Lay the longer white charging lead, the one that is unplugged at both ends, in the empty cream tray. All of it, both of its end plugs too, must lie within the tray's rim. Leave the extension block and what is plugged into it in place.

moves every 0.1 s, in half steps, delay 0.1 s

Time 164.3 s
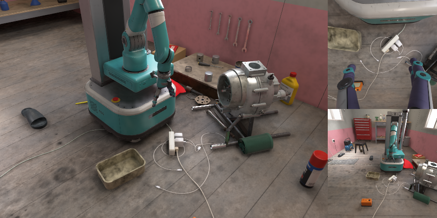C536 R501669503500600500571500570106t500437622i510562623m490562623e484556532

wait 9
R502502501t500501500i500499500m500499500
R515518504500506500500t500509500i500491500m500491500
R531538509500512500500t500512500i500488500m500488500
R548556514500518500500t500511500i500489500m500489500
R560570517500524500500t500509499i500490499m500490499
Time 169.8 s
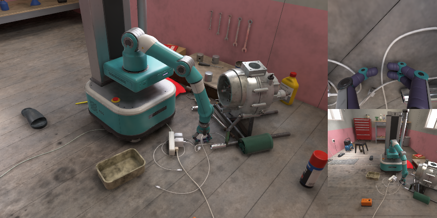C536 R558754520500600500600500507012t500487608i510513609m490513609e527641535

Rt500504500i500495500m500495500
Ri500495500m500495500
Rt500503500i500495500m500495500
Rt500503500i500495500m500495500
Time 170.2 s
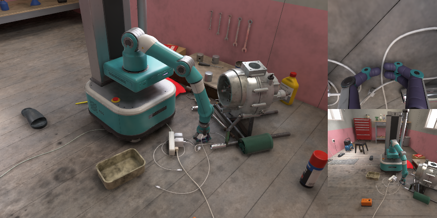C536 R558754520500600500600500507003t500490608i510507609m490508609e527641535

Rt500504500i500495500m500495500
Rt500504500i500495500m500495500
Rt500504500i500495500m500495500
R500502500t500505500i500494500m500495500
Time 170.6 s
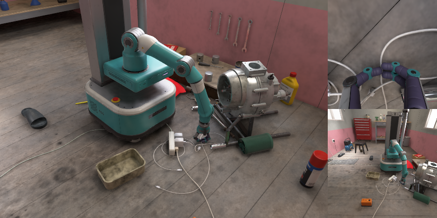C536 R558754520500600500600500507000t500493609i510504610m490504610e527641535

Rt500502498i500498498m500498498
Rt500506496i500495497m500496497
Rt500508494i500493495m500494495
Rt500509495m500493496
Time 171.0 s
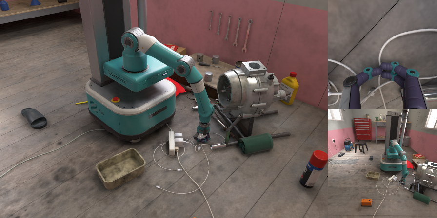C536 R558754520500600500600500507000t500493609i510503610m490503609e527641535

R500496500t500508495
R500488500
R500480500
R498472499
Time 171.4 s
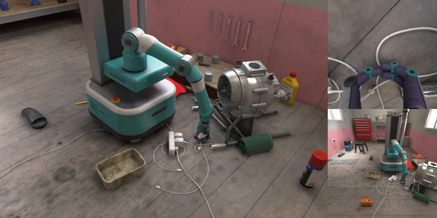C536 R558752520500600500600500507000t500493609i510503610m490503610e528638534

R500460500
R500452500
R500454500
R500460500
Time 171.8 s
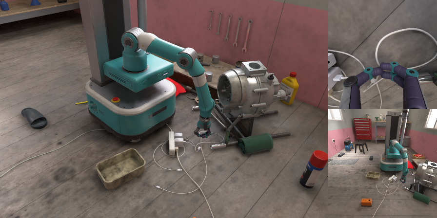C536 R558743520500600500600500507000t500493609i510502609m490503610e530628533

R500476500
hold
hold
R500500500
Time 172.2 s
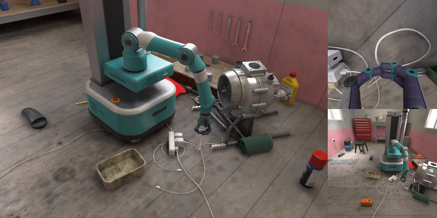C536 R558739520500600500600500507000t500493609i510502609m490502610e530625533

hold
hold
hold
hold
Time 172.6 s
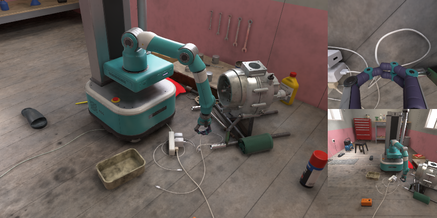C536 R558739520500600500600500507000t500493609i510502609m490502610e530625533

R498480487500506500500
R496456472500510500500
R493436459500512500500
R490422447500512500500
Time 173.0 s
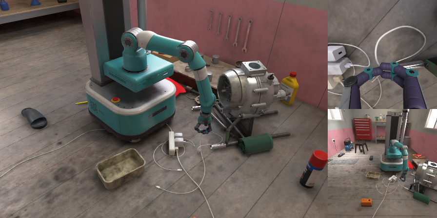C536 R557731515500600500600500501000t500493609i510502609m490502610e528617530

R490412441500512500500
R490408439499512502500
R490410441498510499500
R490410441497512497500
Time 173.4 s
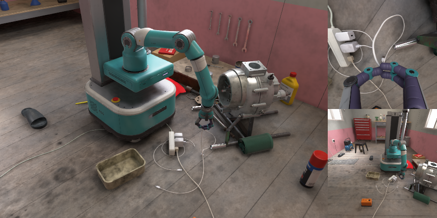C536 R555711502501600499600499493000t500493609i510502609m490502610e522602524

R490410441495512495500
R490410439494512492500
R488410438492512491500
R488410438492510491500
